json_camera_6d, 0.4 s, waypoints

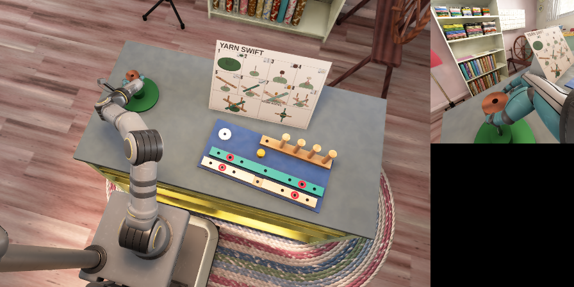R -314 -255 1199, -26 -52 81, 95 -30 11, 33, tips 13 7 105, 12 66 105, 6 38 53. Base. Camera 1184, 0 -35 -94
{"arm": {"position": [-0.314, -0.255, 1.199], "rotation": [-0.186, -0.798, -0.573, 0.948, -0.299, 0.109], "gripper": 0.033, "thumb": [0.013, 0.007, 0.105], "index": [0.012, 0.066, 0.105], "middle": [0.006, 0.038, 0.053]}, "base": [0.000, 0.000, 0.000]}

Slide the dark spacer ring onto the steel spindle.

{"arm": {"position": [-0.322, -0.256, 1.208], "rotation": [-0.196, -0.794, -0.575, 0.942, -0.315, 0.114], "gripper": 0.018, "thumb": [0.014, 0.018, 0.104], "index": [0.014, 0.055, 0.103], "middle": [0.006, 0.037, 0.054]}, "base": [0.000, 0.000, 0.000]}
